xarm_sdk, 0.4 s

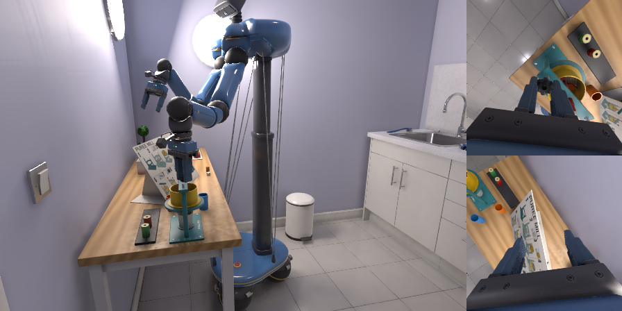R 509 214 422, 35 34 -87, 89 -43 18, 70. L 371 740 232, 0 0 -100, 61 -79 0, 26. Base. Camera 368 1617 526, -18 -95 -25, -98 19 -2
right.set_servo_cartesian([509.1, 214.1, 421.9, 168.0, -26.9, 69.8])
right.set_gripper_position(633)
left.set_servo_cartesian([370.7, 740.3, 231.6, -179.9, 0.0, 37.5])
left.set_gripper_position(239)
base.move(0.0, 0.0, 0.0)

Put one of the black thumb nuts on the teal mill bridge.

left.set_servo_cartesian([376.5, 737.3, 216.8, -179.9, 0.0, 37.5])
left.set_gripper_position(150)
base.move(0.1, -0.1, 0.0)
